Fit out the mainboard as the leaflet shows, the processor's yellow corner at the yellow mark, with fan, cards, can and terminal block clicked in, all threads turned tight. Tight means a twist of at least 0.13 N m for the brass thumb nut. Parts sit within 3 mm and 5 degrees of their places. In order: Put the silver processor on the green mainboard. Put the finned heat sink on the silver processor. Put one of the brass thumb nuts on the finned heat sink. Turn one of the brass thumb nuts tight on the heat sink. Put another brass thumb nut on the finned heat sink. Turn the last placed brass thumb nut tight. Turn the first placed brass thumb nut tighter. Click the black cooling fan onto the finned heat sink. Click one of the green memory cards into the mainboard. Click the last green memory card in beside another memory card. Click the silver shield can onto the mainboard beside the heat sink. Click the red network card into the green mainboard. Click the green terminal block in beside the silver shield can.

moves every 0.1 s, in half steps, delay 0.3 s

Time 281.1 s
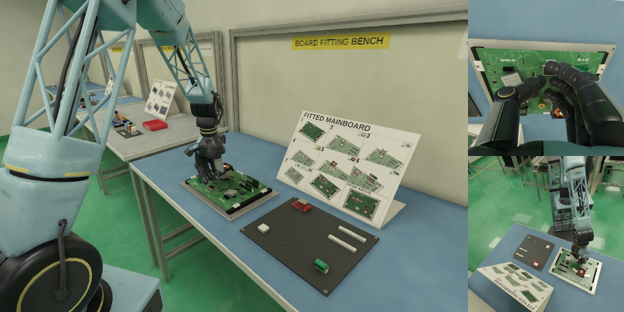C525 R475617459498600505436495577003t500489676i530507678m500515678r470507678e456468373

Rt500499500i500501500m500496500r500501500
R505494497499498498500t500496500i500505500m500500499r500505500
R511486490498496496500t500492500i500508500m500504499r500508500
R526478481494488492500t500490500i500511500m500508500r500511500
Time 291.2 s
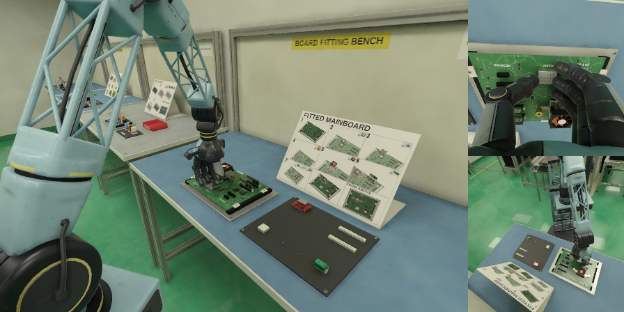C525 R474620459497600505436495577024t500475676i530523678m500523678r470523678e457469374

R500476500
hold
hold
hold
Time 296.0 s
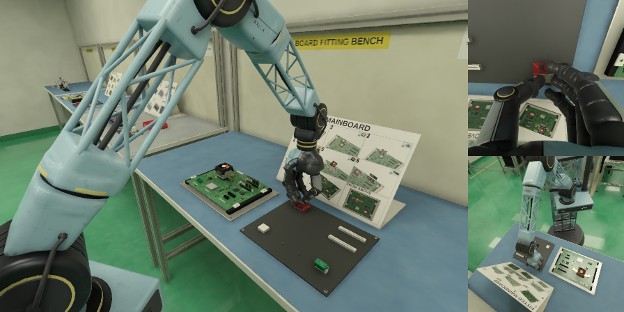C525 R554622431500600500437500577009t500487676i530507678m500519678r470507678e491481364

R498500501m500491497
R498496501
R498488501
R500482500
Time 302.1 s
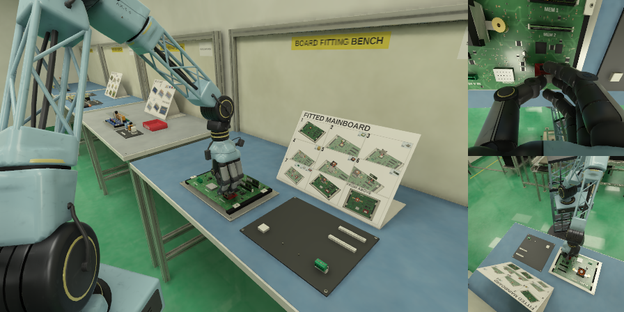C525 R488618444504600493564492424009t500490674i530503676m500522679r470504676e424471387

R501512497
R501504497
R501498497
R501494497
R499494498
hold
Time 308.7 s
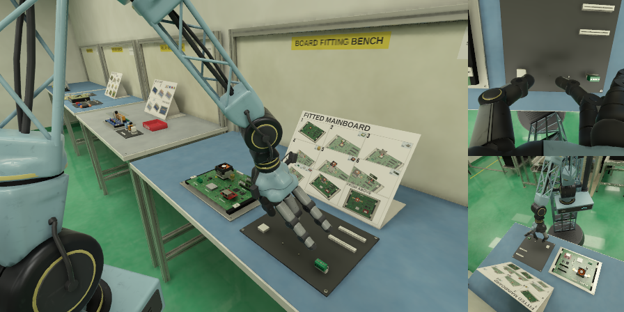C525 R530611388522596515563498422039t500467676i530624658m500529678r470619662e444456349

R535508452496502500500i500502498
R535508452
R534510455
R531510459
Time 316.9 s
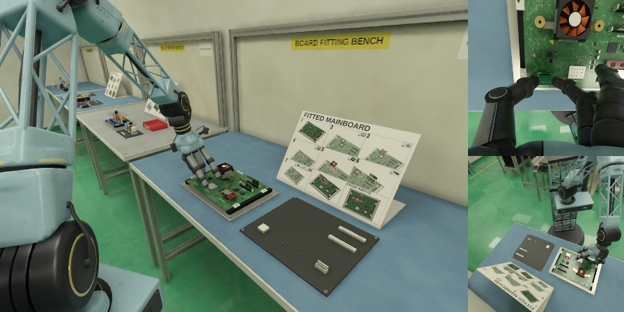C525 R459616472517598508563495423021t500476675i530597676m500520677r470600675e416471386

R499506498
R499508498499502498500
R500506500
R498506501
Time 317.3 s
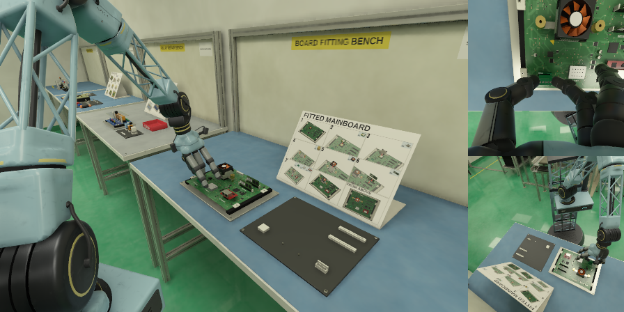C525 R459617472517598508563495423021t500476675i530597676m500520677r470600675e416471386

R500506500
R502508499
R500510500
R500512500
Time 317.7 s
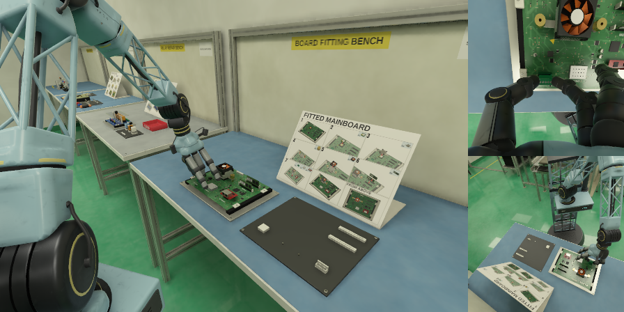C525 R459618472518598508563495422021t500476675i530597676m500520677r470600675e415472387

R500512500
R500512500
R499510498
R499510498
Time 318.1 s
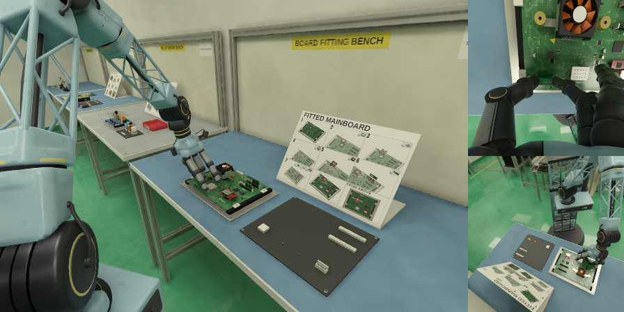C525 R459620472518598508563495422021t500476675i530597676m500520677r470600675e415473388

R500516500
R502518499
R502520499
R502520499498500501500
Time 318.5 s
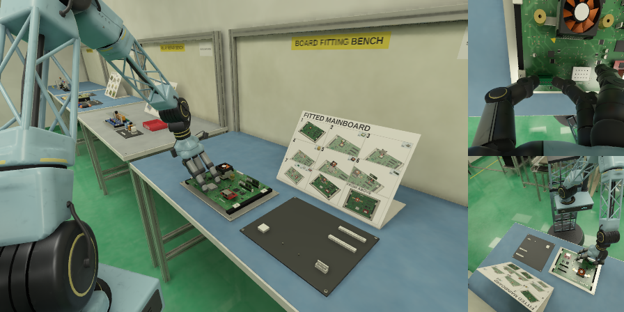C525 R459621472518598508563495422020t500477675i530597676m500520677r470600675e415473389

R502518499
R501510497
R501502497
R501498497
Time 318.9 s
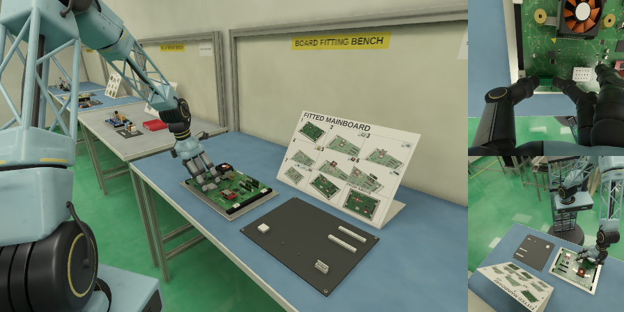C525 R459622472518598508563495422020t500477675i530597676m500521677r470600675e415473389

R501494497
R501492497
hold
hold
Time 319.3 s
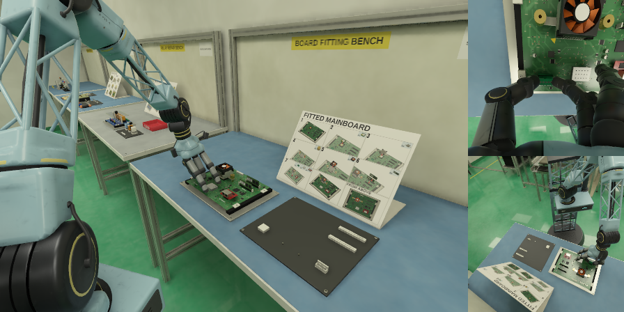C525 R459621472518598507563494422021t500477675i530597676m500520677r470600675e415473389

Rt500511496i500499500m500485494
Rt500501500i500499500m500499500
Rt500499500i500501500m500501500
R500496500i500501500
Rt500500499m500501499
Rt500500499
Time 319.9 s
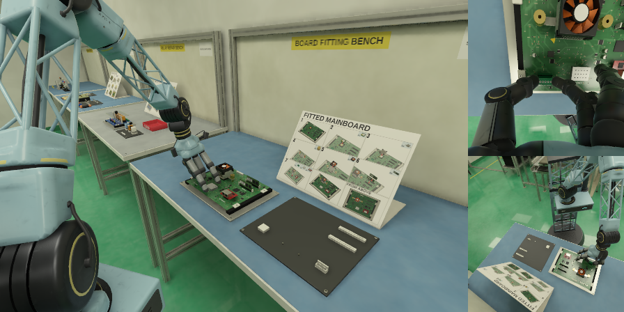C525 R459621472518598507563494422024t500474676i530596676m500521678r470600675e415473388

Rt500496499i500501499m500505499r500502499
Rt500494500i500514492m500507500r500513492
Ri500517490m500505500r500514491
Rt500498501i500516490m500503501r500513491
R500498500i500513490r500511491
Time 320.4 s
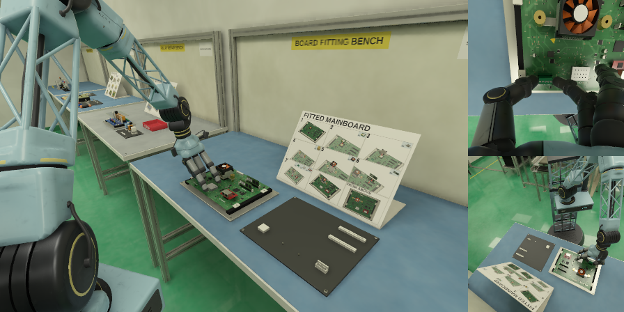C525 R459620472518598507563494422029t500472675i530597675m500524677r470601674e415473388

R500496500i500512491r500511491
R500490500i500509492r500509492
R499482498i500506495r500506495
R500476500
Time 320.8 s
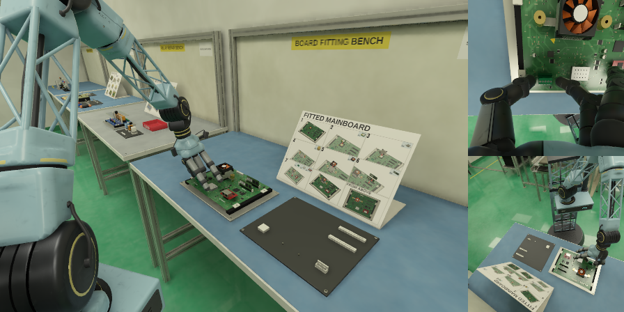C525 R459620472518598507563494422037t500469676i530617664m500529678r470616664e415473388

R500472500
R502476499
R502486499
hold
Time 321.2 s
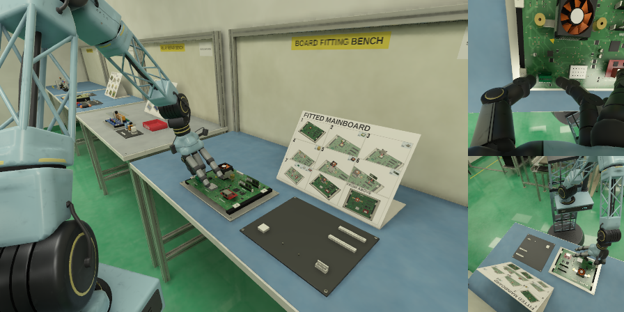C525 R459616472518598507563494422037t500469676i530625657m500529678r470624657e415471385

hold
R500500500
R500488500
R500470500
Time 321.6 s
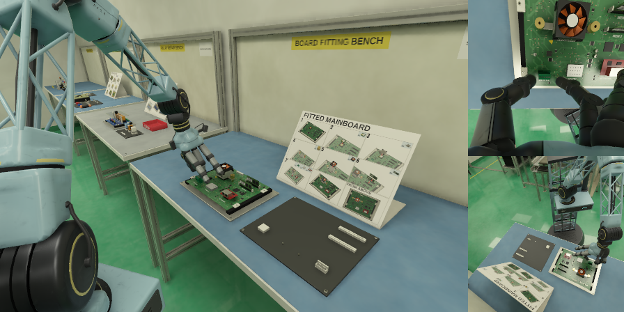C525 R459614472518598507563494422037t500469676i530625657m500529678r470624657e415470384

R508442489504500498500t500497500m500503500
R521420474509498496500t500494500m500505500
R532406460514498491500t500497500m500503500
R538406453516498488500t500495500m500505500
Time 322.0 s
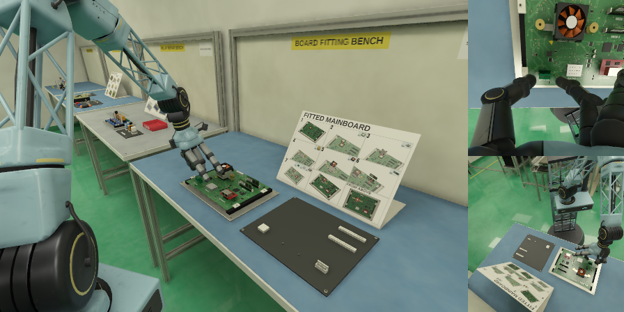C525 R459610472518598507563494422037t500469676i530625657m500529678r470624657e415468380

R533420458515498489500t500498500m500502500
R527444467512500492500t500495500m500505500
R517470481t500493500m500507500
R507488492t500490500m500510500
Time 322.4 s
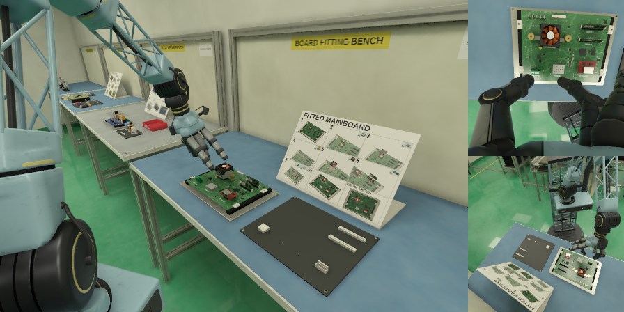C525 R466591464524595518564499423046t500465676i530625657m500534678r470624657e417458360

Rt500491500m500509500
hold
hold
hold
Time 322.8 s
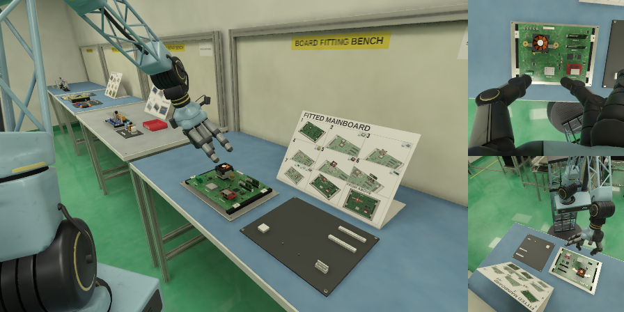C525 R469585461526594521564500423061t500457676i530625657m500541678r470624657e418456354

hold
hold
hold
hold
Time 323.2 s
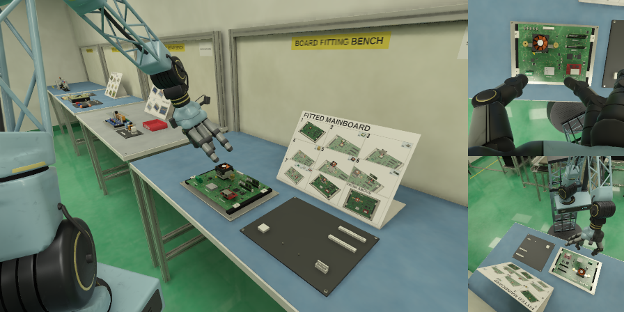C525 R469585461526594521563500423069t500453676i530625657m500545678r470624657e418456355

hold
hold
hold
hold
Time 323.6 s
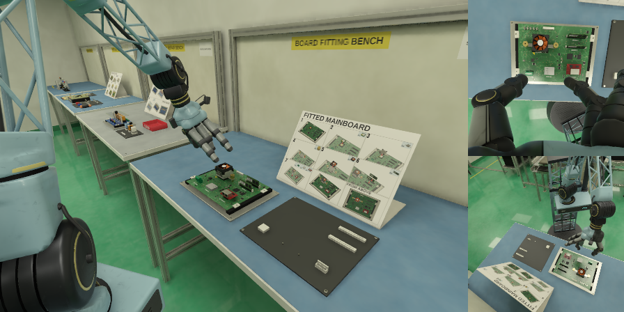C525 R469585461526594521563500423069t500453676i530625657m500545678r470624657e418456355

hold
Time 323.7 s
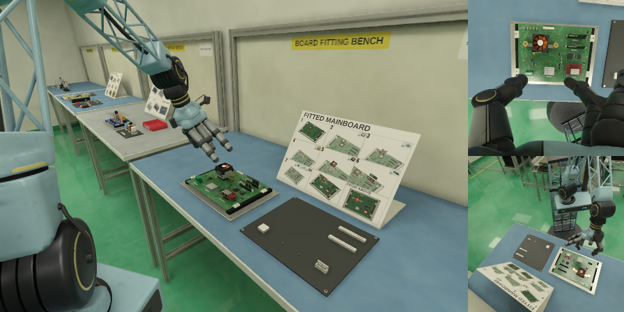C525 R469585461526594521563500423069t500453676i530625657m500545678r470624657e418456355

hold
hold
hold
hold
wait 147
done
